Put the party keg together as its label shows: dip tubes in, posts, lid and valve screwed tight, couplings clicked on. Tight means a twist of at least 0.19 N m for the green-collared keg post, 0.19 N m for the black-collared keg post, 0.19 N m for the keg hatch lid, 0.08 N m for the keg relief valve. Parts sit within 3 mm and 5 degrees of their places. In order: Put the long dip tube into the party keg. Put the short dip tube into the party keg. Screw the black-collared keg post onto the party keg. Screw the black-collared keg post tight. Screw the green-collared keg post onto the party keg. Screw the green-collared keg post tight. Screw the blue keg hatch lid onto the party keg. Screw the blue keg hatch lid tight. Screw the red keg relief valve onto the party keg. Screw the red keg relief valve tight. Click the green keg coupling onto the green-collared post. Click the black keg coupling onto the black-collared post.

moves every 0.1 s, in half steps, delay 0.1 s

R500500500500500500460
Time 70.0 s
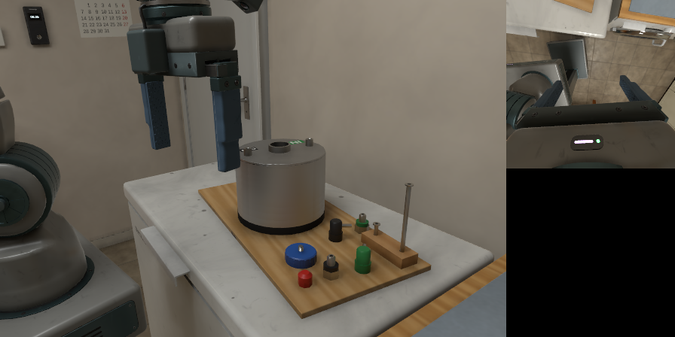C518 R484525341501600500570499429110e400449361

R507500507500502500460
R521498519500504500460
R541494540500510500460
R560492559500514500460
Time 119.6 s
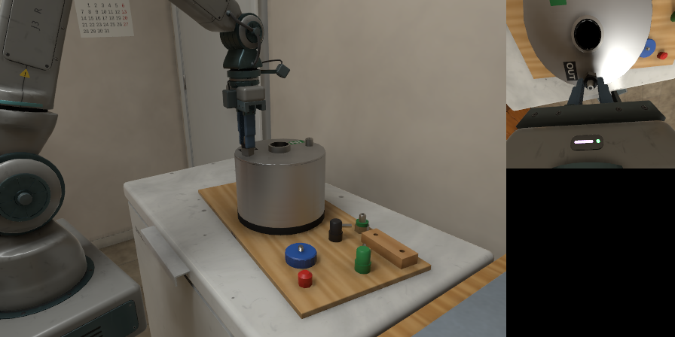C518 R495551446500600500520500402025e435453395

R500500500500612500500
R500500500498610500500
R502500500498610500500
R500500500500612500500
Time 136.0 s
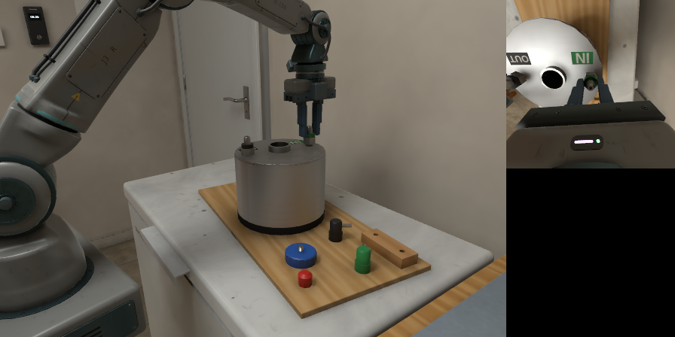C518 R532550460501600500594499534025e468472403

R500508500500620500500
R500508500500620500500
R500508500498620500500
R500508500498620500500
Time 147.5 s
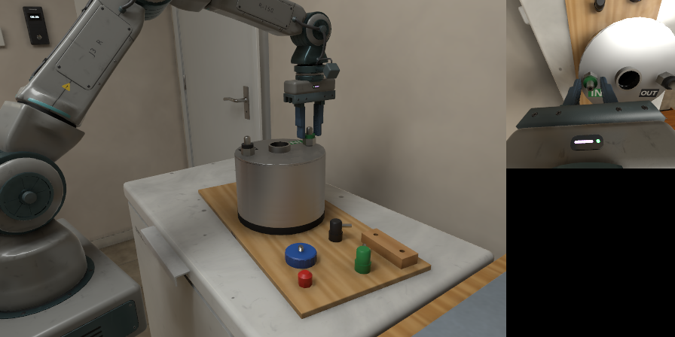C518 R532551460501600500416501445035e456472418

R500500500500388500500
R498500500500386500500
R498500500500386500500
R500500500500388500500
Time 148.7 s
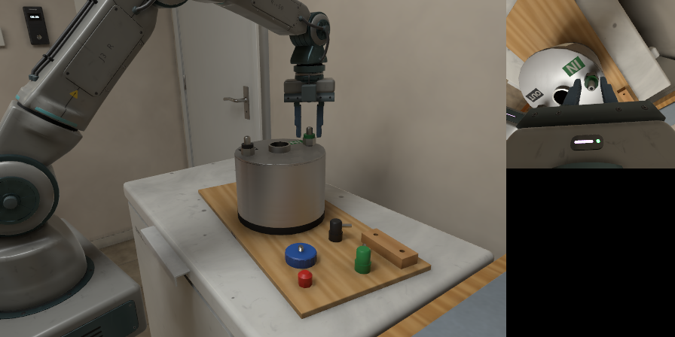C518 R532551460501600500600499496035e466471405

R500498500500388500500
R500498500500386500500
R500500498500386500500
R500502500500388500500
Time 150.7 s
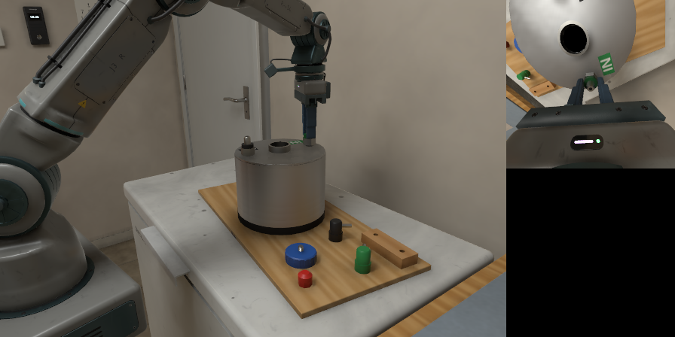C518 R532551460501600500507500600025e472473398

R500500500500612500500
R500500500500612500500
R500500498500612500500
R500500498500614500500
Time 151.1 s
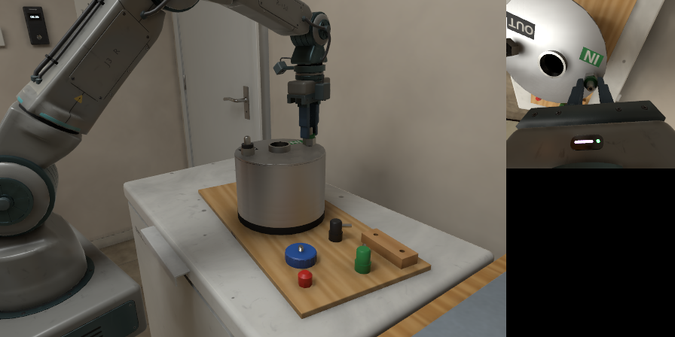C518 R532551460501600500579499562025e469472402

R498500498500614500500
R498500498500612500500
R498500498500612500500
R498500498500614500500
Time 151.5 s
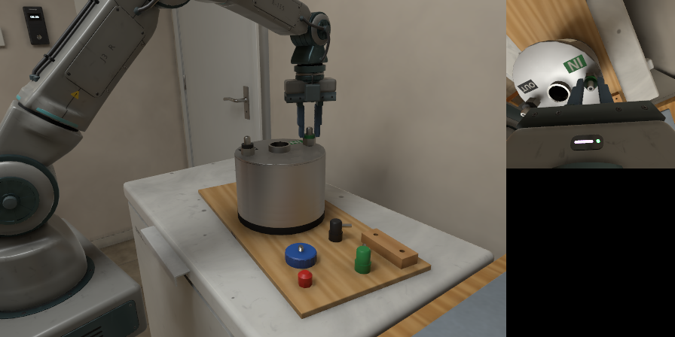C518 R532551461501600501598499483025e465471406

R498500498498614500500
R498500498498612502500
R498500498500612500500
R498500498500612500500
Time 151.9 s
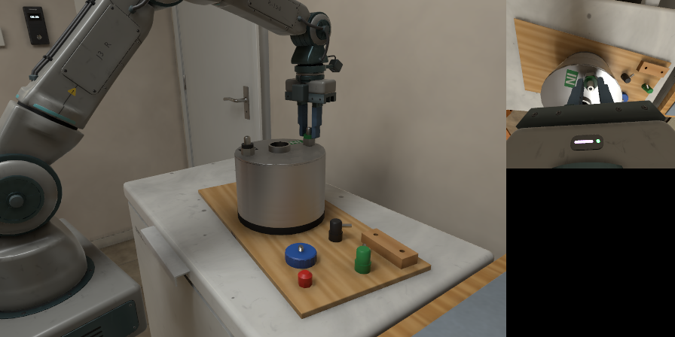C518 R532551461501600500561500421025e463471410

R498500498500614502500
R496500499500614502500
R496500499500612502500
R498500498500612502500
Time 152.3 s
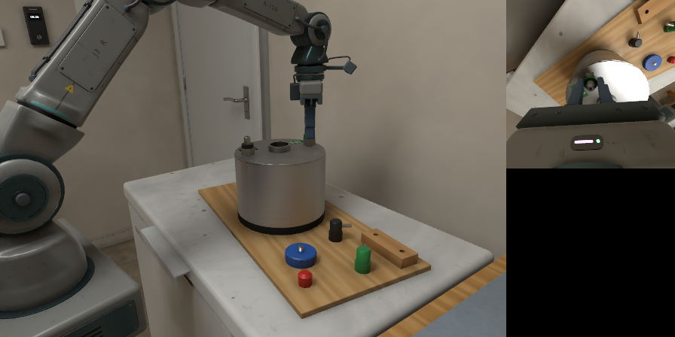C518 R532551460501600500472501404025e459472415

R498500500500612500500
R498500500500612500500
R498500500500614500500
R498500500500614500500
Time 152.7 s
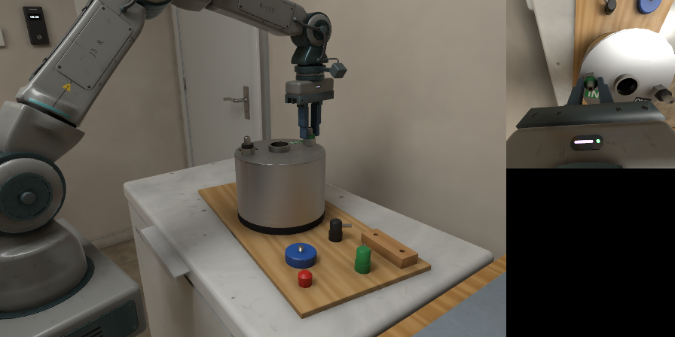C518 R532551460501600500410501457025e456473419

R498500500500612500500
R498500500500612500500
R500500500500612500500
R500500500500602500500
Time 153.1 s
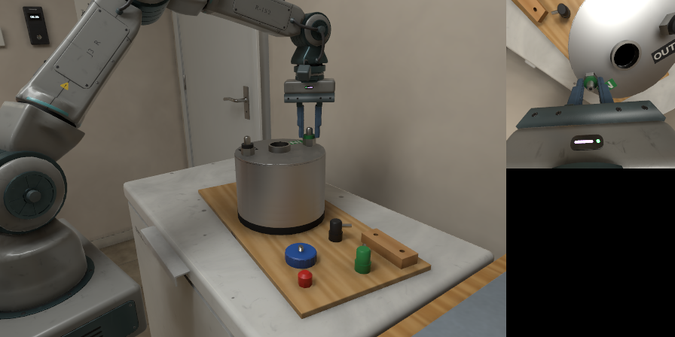C518 R532551460501600500404501528025e454474423

R500500500500562500500
R500500500500522500500
hold
hold
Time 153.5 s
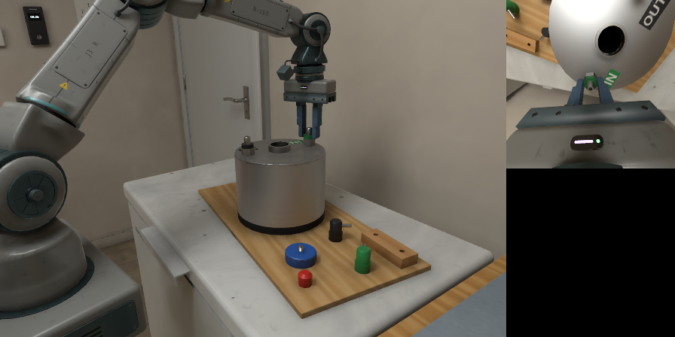C518 R531551460501600500421501562025e452475426

R500500500500500500510
hold
hold
hold
R500500500500492500500
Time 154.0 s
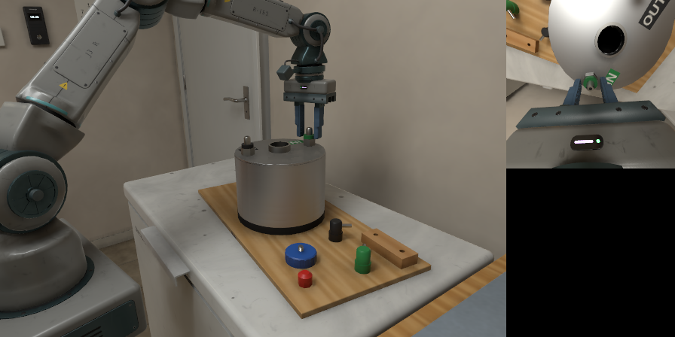C518 R531551460501600500422501562035e452475426

R500500500500466500500
R500500500500438500500
R500498498500412500500
R500498498500396500500
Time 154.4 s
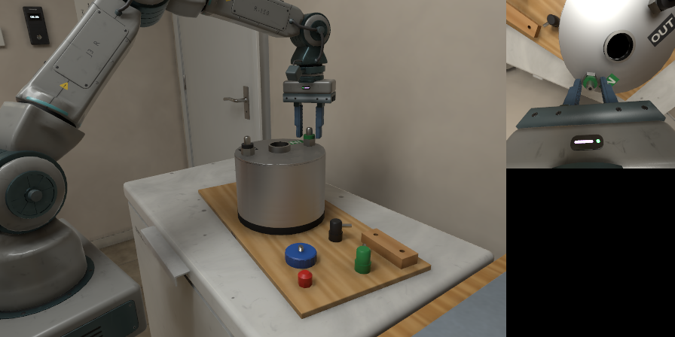C518 R531551460501600500406501534035e453475425

R500500500500388500500
R500500500500386500500
R500500500500388500500
R500500500500388500500
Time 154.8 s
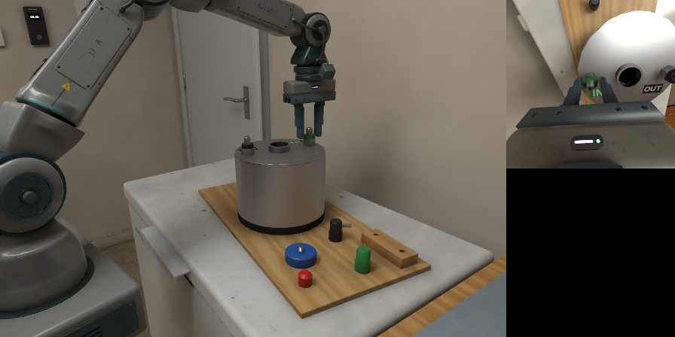C518 R532551460501600500412501453035e456473420

R500500500500388500500
R500500500500386500500
R498500500500386500500
R500500500500398500500
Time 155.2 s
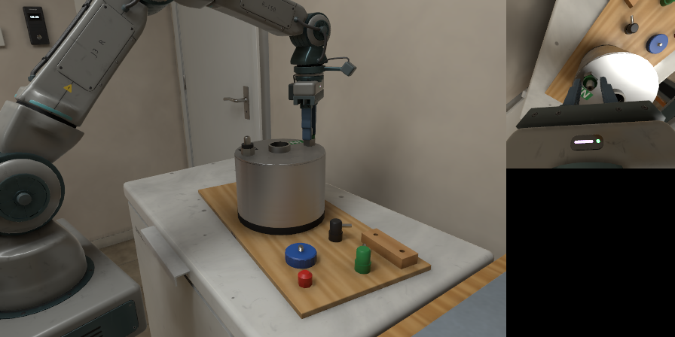C518 R531551460501600500486501401035e459471414

R500498500500440500500
R500498500500480500500
hold
hold
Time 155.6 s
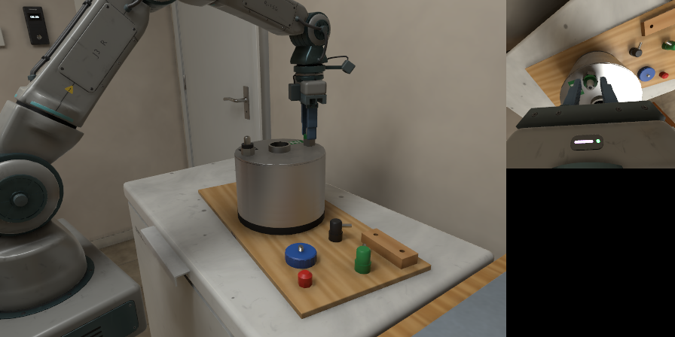C518 R531551460501600500513500401035e460471412

R500500500500500500465
R500500500
hold
hold
R500500500500506500500
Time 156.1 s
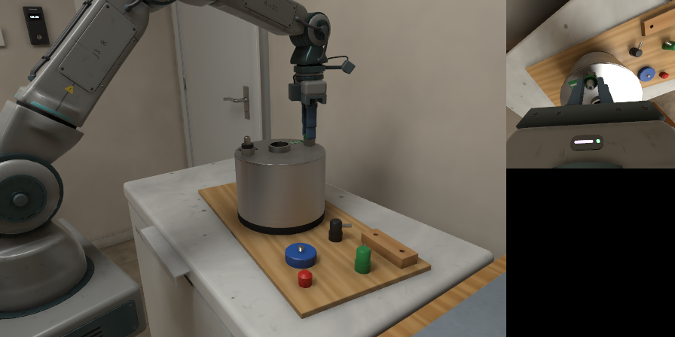C518 R531551460501600500513500401025e460471412

R500500500500530500500
R500500500500558500500
R500500500500582500500
R500500498500596502500
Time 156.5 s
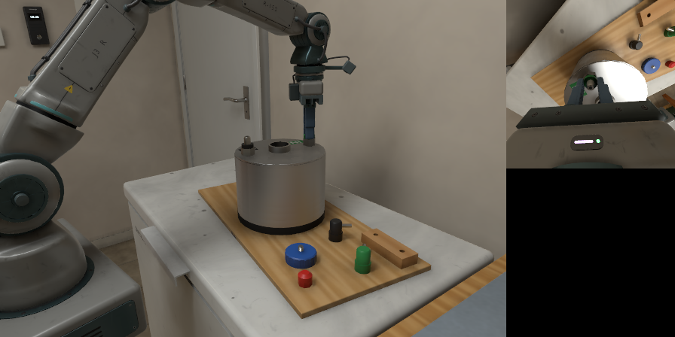C518 R531551460501600500484501401025e459472414

R500500498500602502500
R500500498500604500500
R500500498498604500500
R500500498498598500500
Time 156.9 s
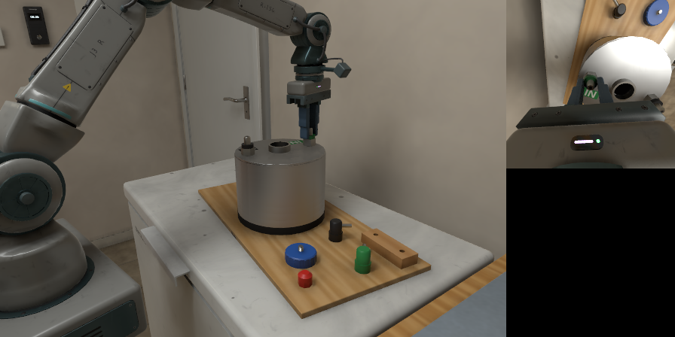C518 R532551461501600501427501432025e457472417

R500500498498580500500
R500500498500562500500
R499500496500548500500
R499500496500538500500
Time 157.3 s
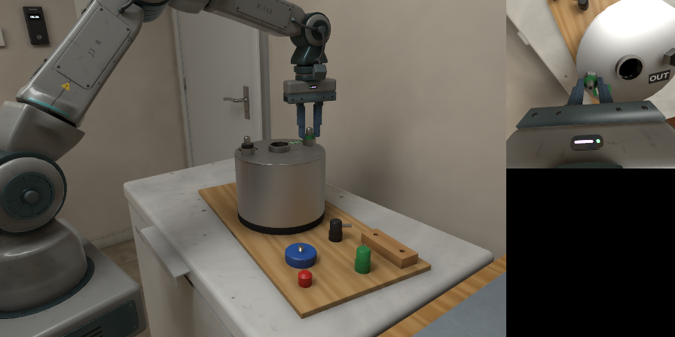C518 R532551461501600501401501486025e455473421

R499500496500530502500
R499500496500526502500
R497500496498522500500
R497500496498520500500
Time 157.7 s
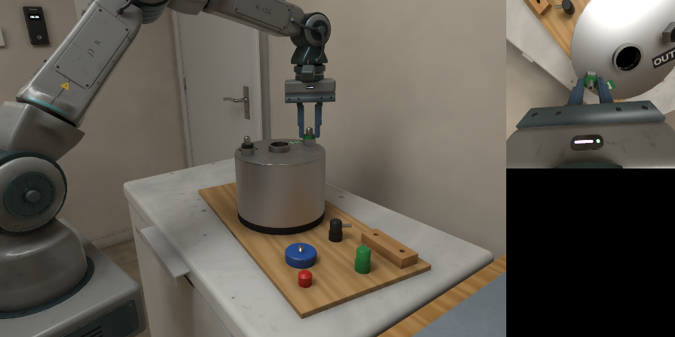C518 R532551461501600501401501511025e454474422

R497500496498514502500
R497500496498510502500
R497500496500508500500
R500500498500498500500
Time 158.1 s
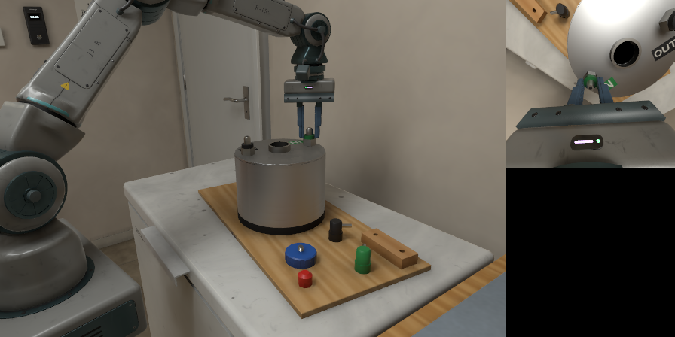C518 R532551461501600501402501521025e454474423

hold
hold
hold
hold
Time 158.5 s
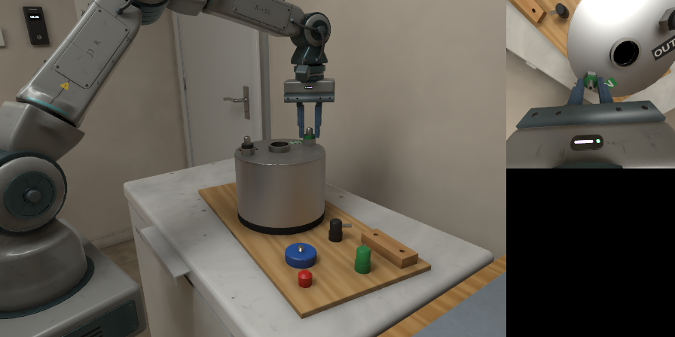C518 R532551461501600501402501521025e454474423

R500500498500498500540
R500498498500498500540
R500498500500500500529
hold
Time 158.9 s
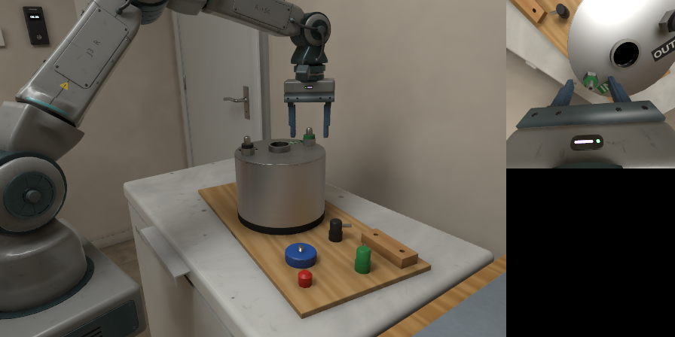C518 R532551460501600501402501520069e454474423

hold
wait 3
R500494500
R500480500
R499460494500494500500
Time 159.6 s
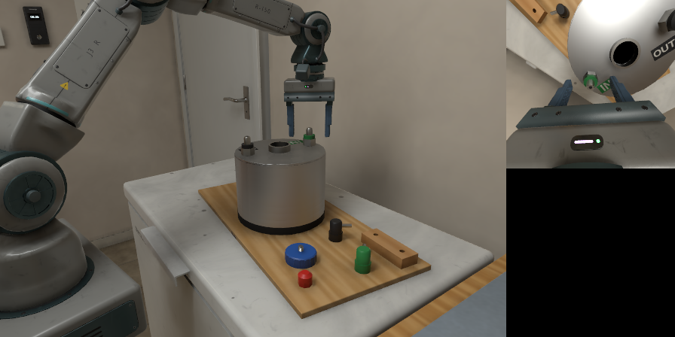C518 R532549461501600501402501521072e453473423

R498434484500482500500
R493428467500464500500
R486452439498438500500
R483482420498416500500
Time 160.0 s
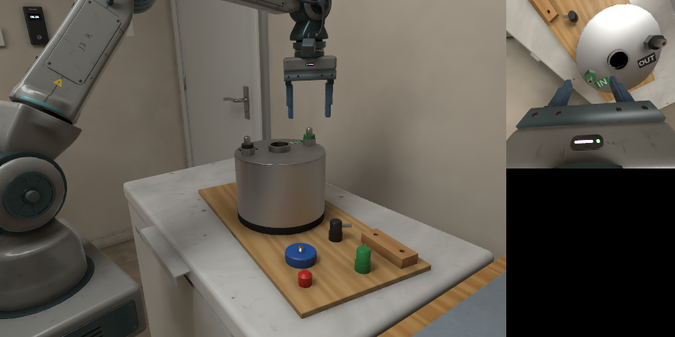C518 R530537453501600500400501493072e451467415

R484504411500408500500
R482512410500408500500
R482516410498406500500
R482516412498406500500
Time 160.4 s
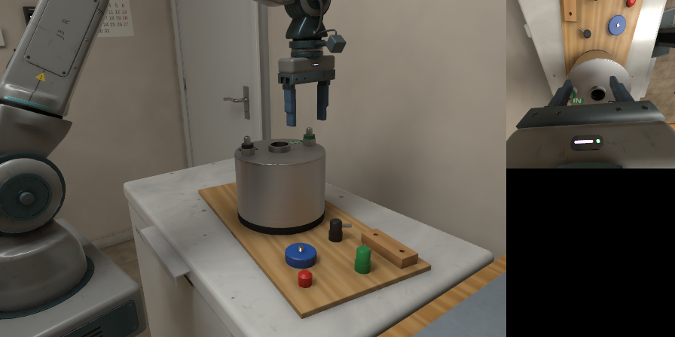C518 R526539434501600500427501431072e447459402

R482516412500406500500
R483522416500410500500
R484538422498416500500
R485558431498426500500
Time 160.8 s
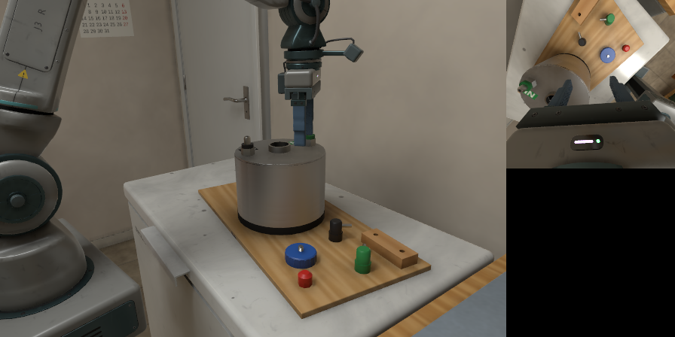C518 R523545416501600500485501401072e444455391

R489576445500440500500
R491590455500454500500
R492598465498464500500
R494596473498472500500
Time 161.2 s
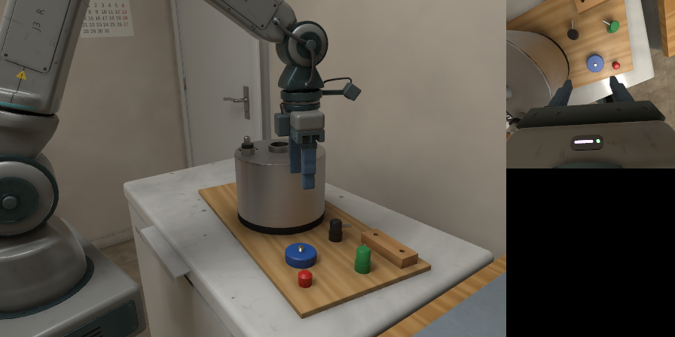C518 R521561406501600501520500402072e446455389

R495586483500482500500
R498568490500490500500
R499546496
R500526500
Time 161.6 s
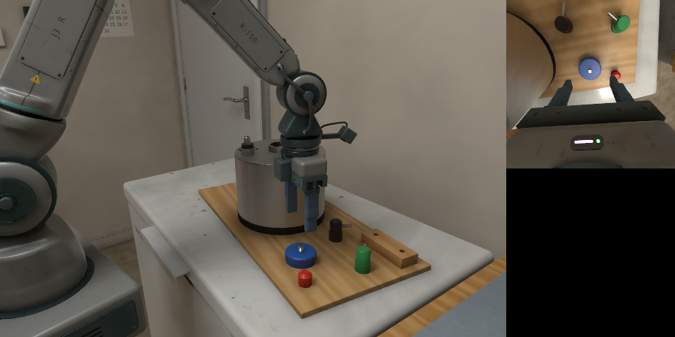C518 R520578403501600500532500405072e455460391

R498512500
R500502500
hold
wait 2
R500518500
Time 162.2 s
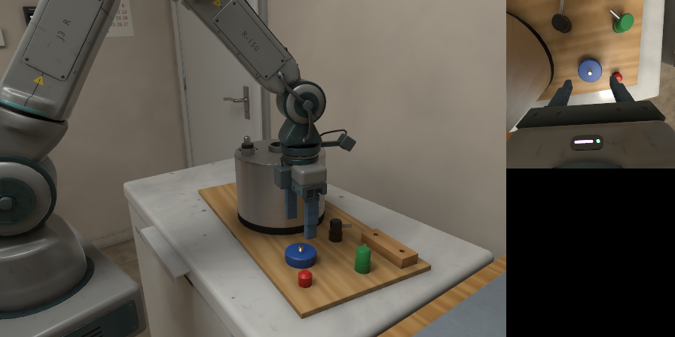C518 R520580403501600500532500405072e457461392

R500538502
R500554502
R502558502
R500548500
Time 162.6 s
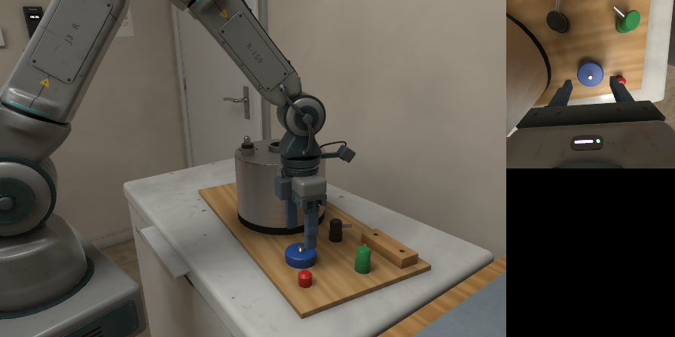C518 R520587403501600500531500405072e461464393

R500534500
R500524500
R500518500
R500510500
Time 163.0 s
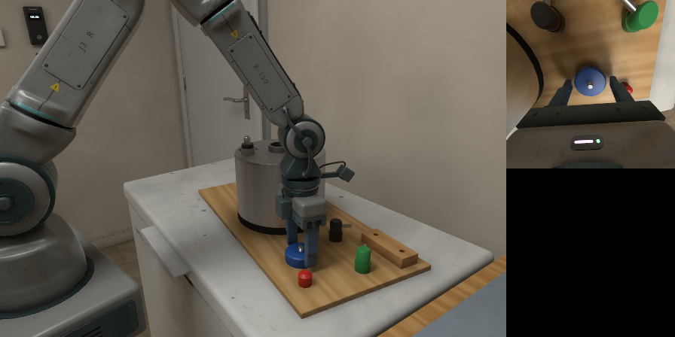C518 R520596403501600500532500405072e467468395

hold
hold
hold
R500500500500500500460
R500500500500500500460
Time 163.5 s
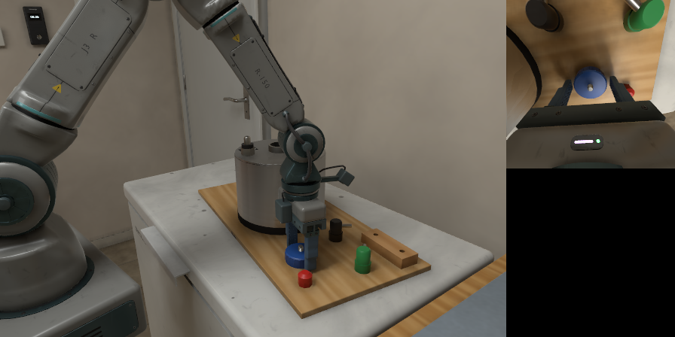C518 R520597403501600500532500405072e467468395

R500500500500500500460
R500500500500500500490
R500492500500500500490
R500476500500500500490
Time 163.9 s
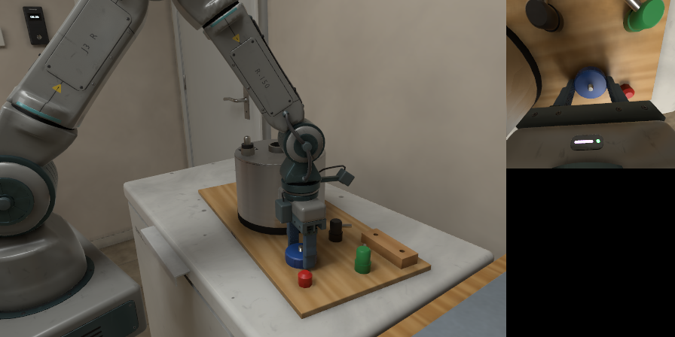C518 R520597403501600500532500405059e467468395

R499452504500494500500
R498426510500482500500
R497408521500468500500
R496400529500456500500
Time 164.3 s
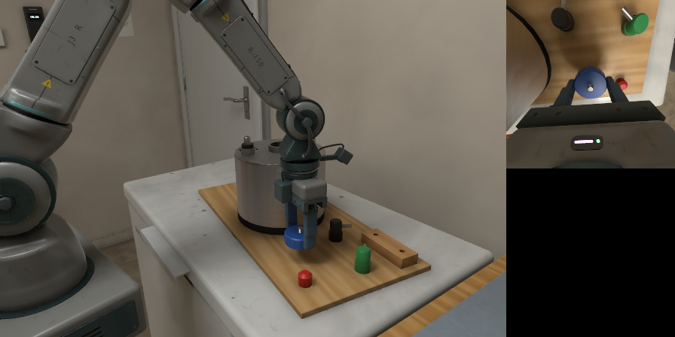C518 R520584405501600500540500408059e461464393

R497400533500448500500
R497400535500444500500
R495402535500442500500
R494404537500438500500
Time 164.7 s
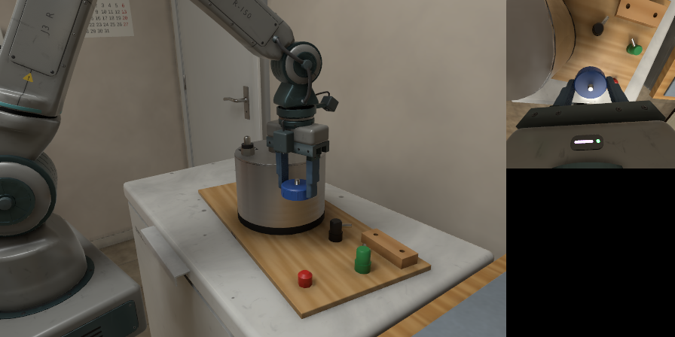C518 R519562412501600500572499431059e450457389

R495420543500430502500
R494448552500420502500
R495474556500412500500
R493488558500408500500
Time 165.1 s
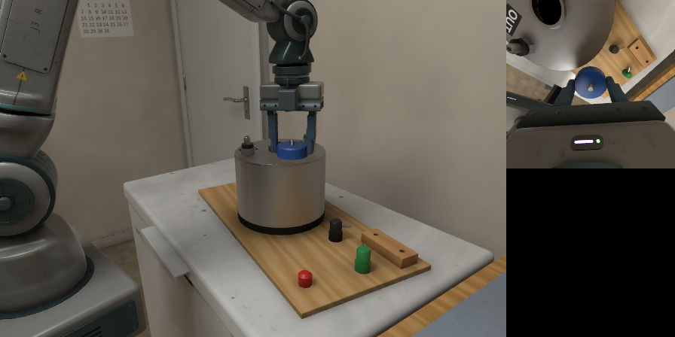C518 R518547423501600500599499488059e445455387

R491492558500406500500
R493494558500406500500
R493494558502406500500
R493492558502408500500
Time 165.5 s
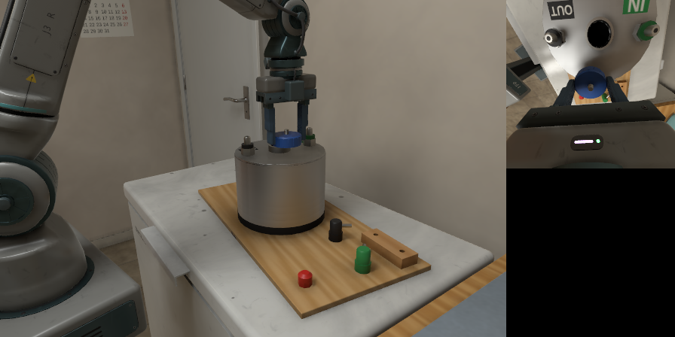C518 R516546436500600500584499555059e448456389

R491494556500408500500
R491496558500406500500
R492502554502412500500
R495510545502424500500
